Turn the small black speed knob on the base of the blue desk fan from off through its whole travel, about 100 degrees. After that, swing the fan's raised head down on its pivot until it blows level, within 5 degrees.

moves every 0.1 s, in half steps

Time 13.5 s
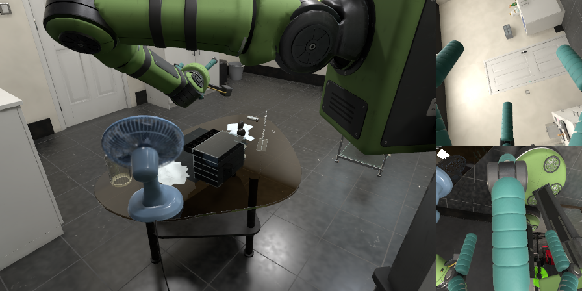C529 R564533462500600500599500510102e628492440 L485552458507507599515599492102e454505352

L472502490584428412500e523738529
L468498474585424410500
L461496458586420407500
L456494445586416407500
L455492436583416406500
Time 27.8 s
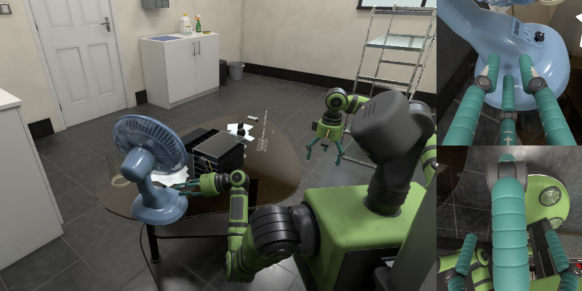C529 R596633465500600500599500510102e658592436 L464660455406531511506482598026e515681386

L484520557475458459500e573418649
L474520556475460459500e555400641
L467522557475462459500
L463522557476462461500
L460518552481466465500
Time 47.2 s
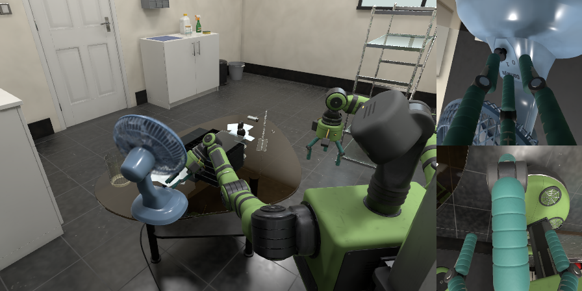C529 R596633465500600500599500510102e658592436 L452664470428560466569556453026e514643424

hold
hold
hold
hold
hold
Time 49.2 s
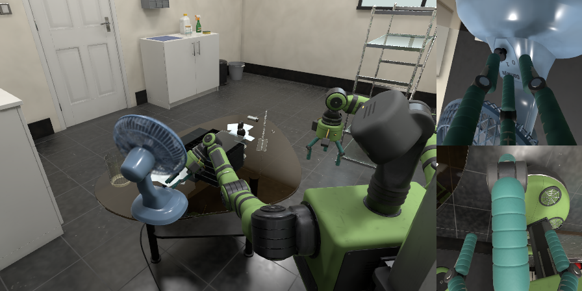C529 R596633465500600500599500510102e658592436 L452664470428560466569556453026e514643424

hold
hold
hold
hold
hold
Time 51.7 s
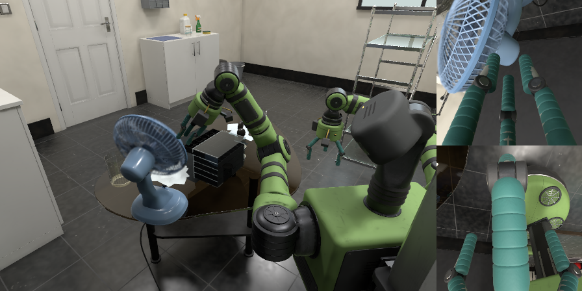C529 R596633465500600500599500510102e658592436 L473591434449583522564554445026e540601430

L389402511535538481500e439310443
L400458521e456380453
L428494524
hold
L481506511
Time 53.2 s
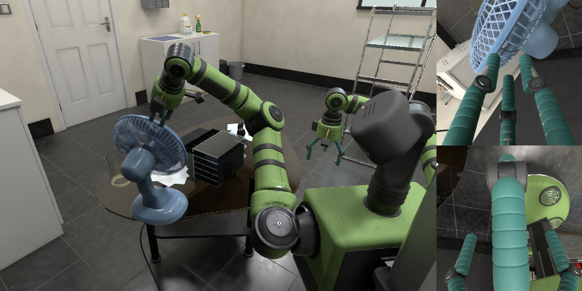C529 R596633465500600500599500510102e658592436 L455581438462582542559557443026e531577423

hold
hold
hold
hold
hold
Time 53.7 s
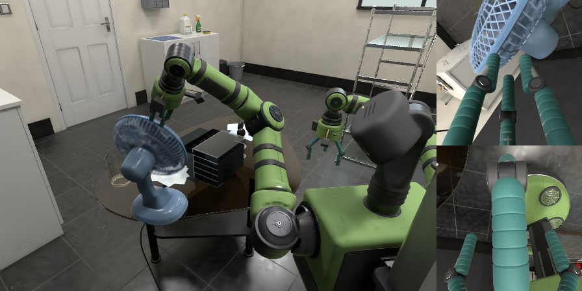C529 R596633465500600500599500510102e658592436 L455581438462582542559557443026e531577423

hold
hold
hold
hold
hold
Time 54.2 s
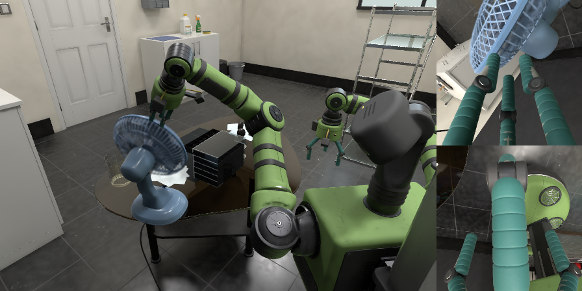C529 R596633465500600500599500510102e658592436 L455581438462582542559557443026e531577423

hold
hold
hold
hold
hold
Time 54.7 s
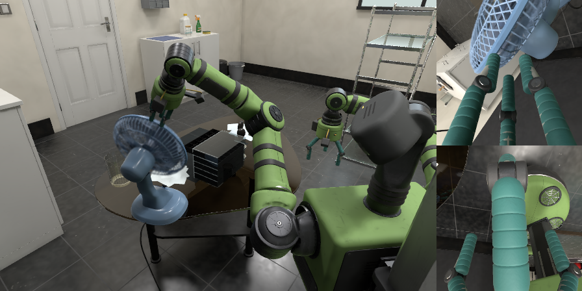C529 R596633465500600500599500510102e658592436 L455581438462582542559557443026e531577423

hold
hold
L502504504497502499540
L501510506497502499540
L497520511497502499540
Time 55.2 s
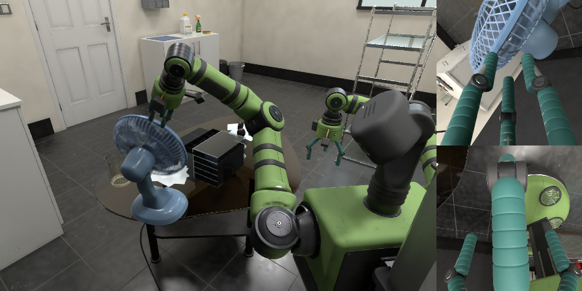C529 R596633465500600500599500510102e658592436 L455581438462583542559556442040e531577423

L491530516498502501540
L484540520500502500538
L479546523
L477548524500500500500
L479544523
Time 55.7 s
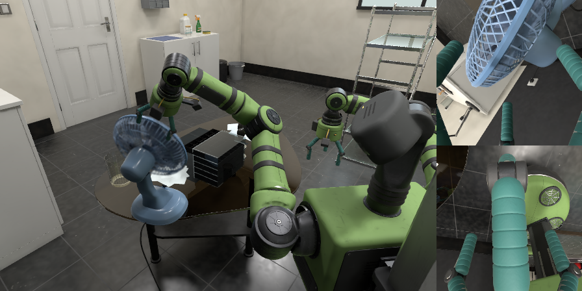C529 R596633465500600500599500510102e658592436 L453588441463583542559556441102e530581425

L483536519
L489526513
hold
hold
L498502501
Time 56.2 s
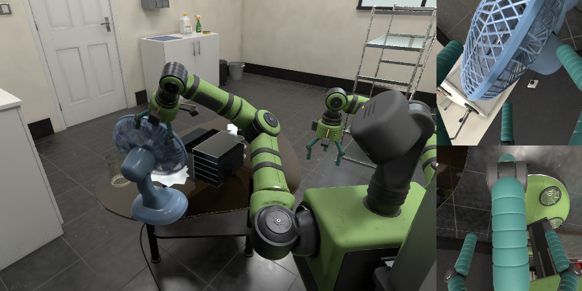C529 R596633465500600500599500510102e658592436 L450594444462583542559556441102e530585426

hold
hold
hold
hold
L500500500500500500466
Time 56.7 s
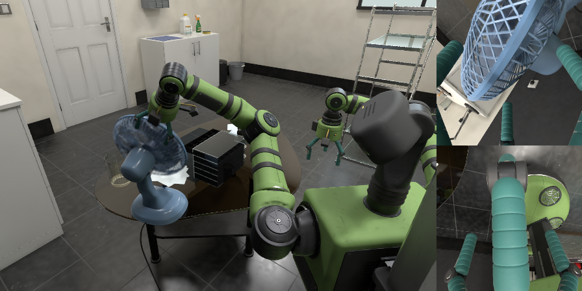C529 R596633465500600500599500510102e658592436 L450594444462583542559556441102e530585426

hold
hold
hold
hold
hold
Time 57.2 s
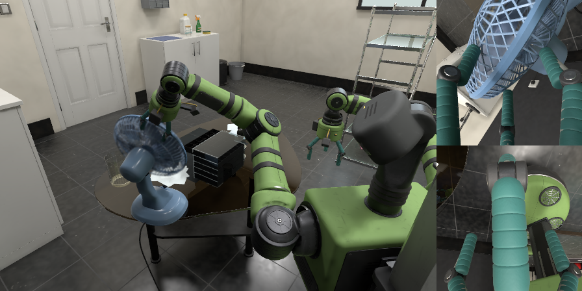C529 R597633465500600500599500510102e658592436 L450593444462582542558557442072e530584426

L494508501499498498500
L495508503499494498495
L496508505499488498500
L499508507500482500500
L500508509500478500500
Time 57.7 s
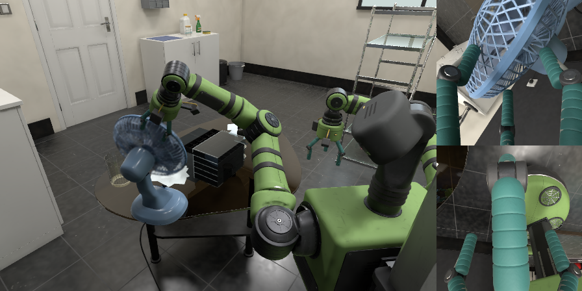C529 R596633465500600500599500510102e658592436 L451593445461582541560557444071e530585426

L502510508499476498500
L501510511499474498500
L501512511499474498500
L500512512499474498500
L501514511499474498500
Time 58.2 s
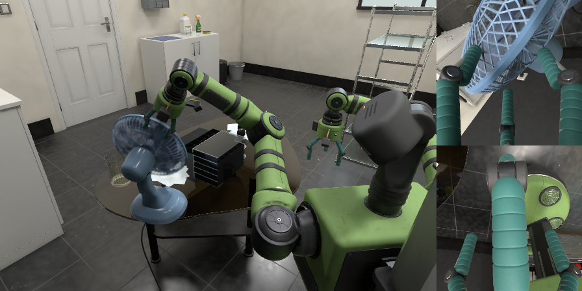C529 R597633465500600500599500510102e658592436 L452592446455582535567557452069e533587427

L500514512501474497496
L500514512501476497508
L499514510501478497500
hold
hold
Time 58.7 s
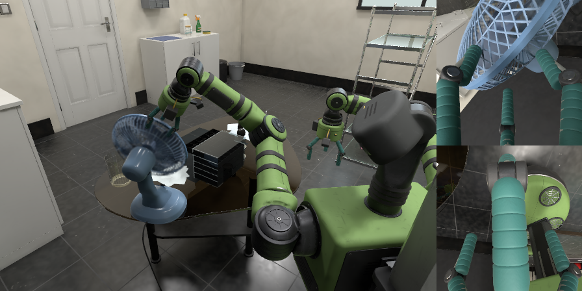C529 R597633465500600500599500510102e658592436 L453592448451582529572557460069e535590428

hold
L493514504501494497500
hold
L492514502
hold
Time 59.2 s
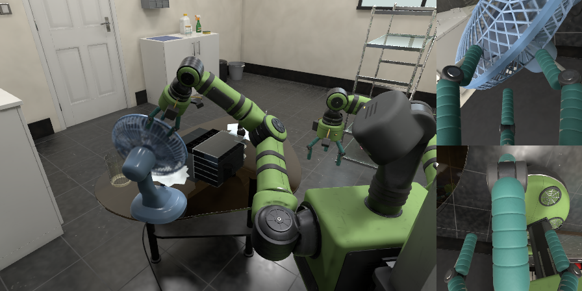C529 R597633465500600500599500510102e658592436 L453592448451582529573557462068e535590428

hold
hold
hold
L495514507496498500510
L496514514489498501503
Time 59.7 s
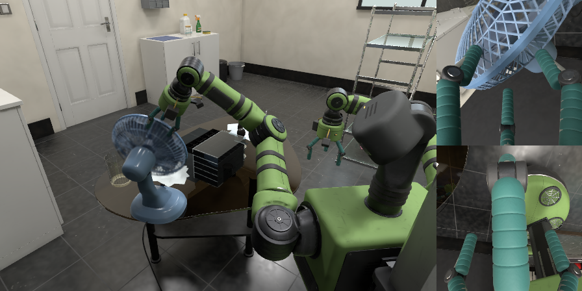C529 R597633465500600500599500510102e658592436 L453592448451582529573557462069e535589428

L499518523483498502500
L503516530481498506500
L503520535479498507500
L503522535479498507497
L503522535478500505508
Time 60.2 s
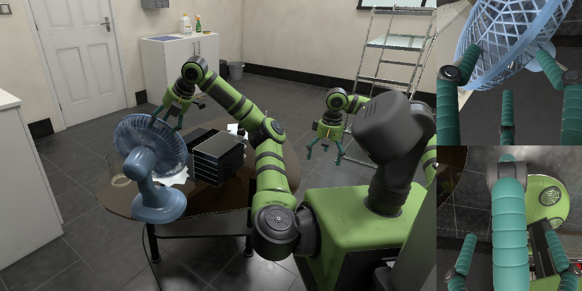C529 R596633465500600500599500510102e658592436 L454594452449584518572554455070e534592429

L502524533478498505500
L503524530480500504500
L500522525484500504500
L499518519489500504500
L497514511
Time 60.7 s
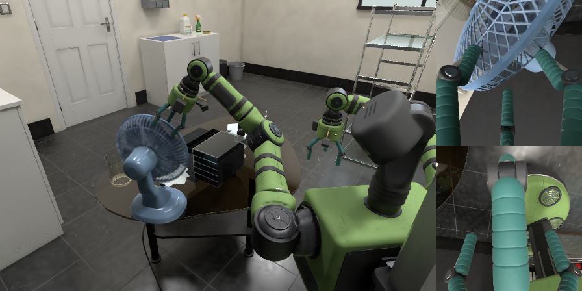C529 R596633465500600500599500510102e658592436 L455596457446584507570550449071e533594429

hold
hold
hold
hold
hold
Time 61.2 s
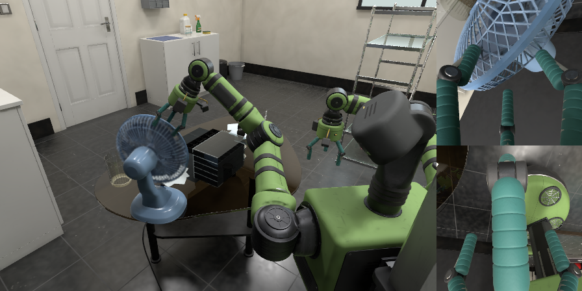C529 R596633465500600500599500510102e658592436 L456597458446584506570549448071e533595430

L499502503500500500529
L503496501
L511480499
L522458495
L536438491
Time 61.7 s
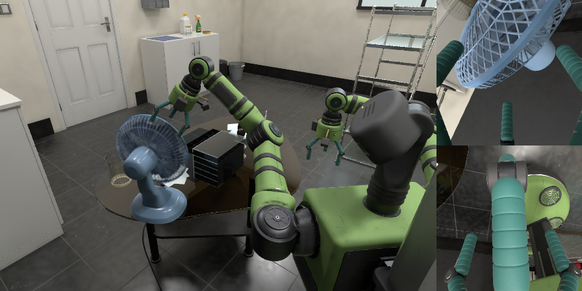C529 R596633465500600500599500510102e658592436 L457595458446584506570549448102e534593429

L542424488
L543422490
L540430489
L527452492
hold
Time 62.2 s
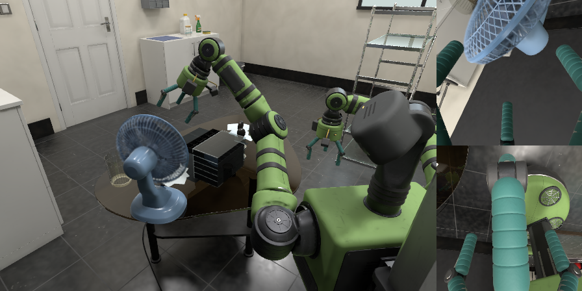C529 R596633465500600500599500510102e658592436 L464581456445584506570549448102e535585426

hold
hold
hold
hold
L500500500
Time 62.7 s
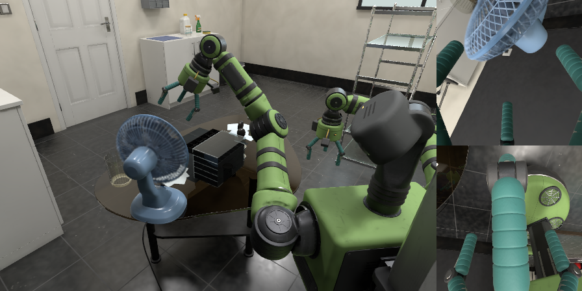C529 R596633465500600500599500510102e658592436 L465580455446584506570549448101e535584426

hold
hold
hold
hold
hold
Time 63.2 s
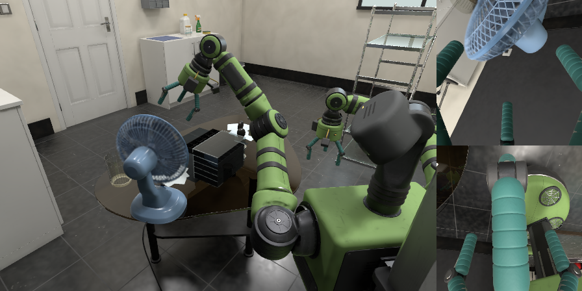C529 R596633465500600500599500510102e658592436 L465580455446584506570549448101e535584426

hold
hold
hold
hold
hold
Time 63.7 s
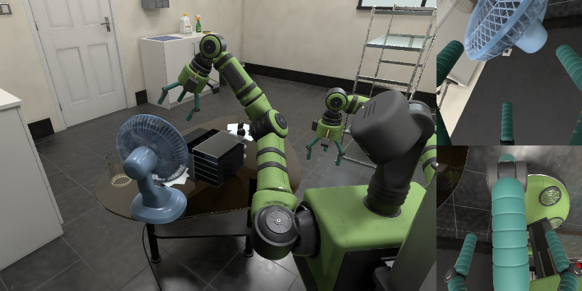C529 R596633465500600500599500510102e658592436 L465580455446584506570549448101e535584426

hold
hold
hold
hold
hold
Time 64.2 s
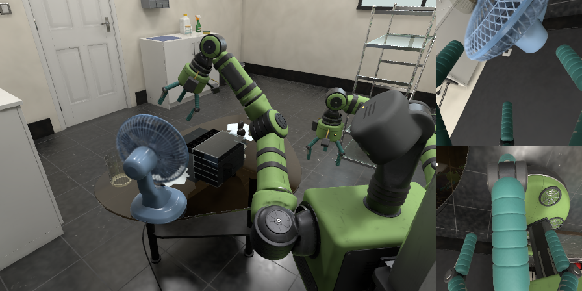C529 R596633465500600500599500510102e658592436 L465580455446584506570549448101e535584426

done
